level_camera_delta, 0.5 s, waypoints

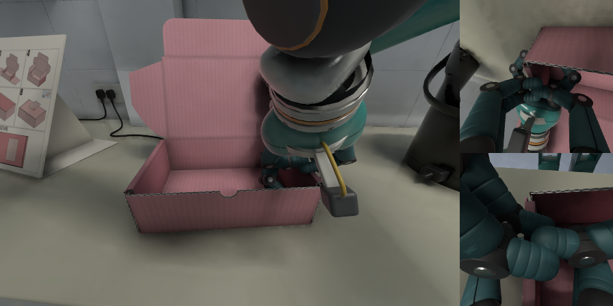R 115 200 210, 9 80 -59, -99 3 -11, 6, tips 0 -13 130, 12 10 127, -12 10 126. L 110 136 227, 31 74 59, -95 28 14, 0, tips 0 1 125, 12 0 124, -12 0 128. Base. Head 0 27. Camera 214, 0 46 89, 100 0 0

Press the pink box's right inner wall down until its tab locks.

R501502499499500500528t500488500i500514503m500514504 L467475463495491513501t500495497i500505501m500504498 B500500500
